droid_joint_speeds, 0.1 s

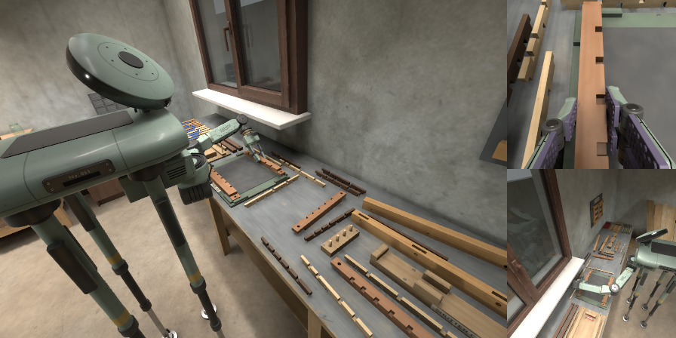R joints -78 86 82 68 53 101 94, 684 276 41, 1 -69 -72, -100 -1 0, 30. Torso joints 564. Base. Camera 89 -717 672, 41 75 -52, 84 -54 -12

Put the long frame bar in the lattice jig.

[0.03, 0.00, 0.00, -0.10, 0.01, 0.04, 0.06, 1.00, 0.000, 0.000, 0.000, 0.00]
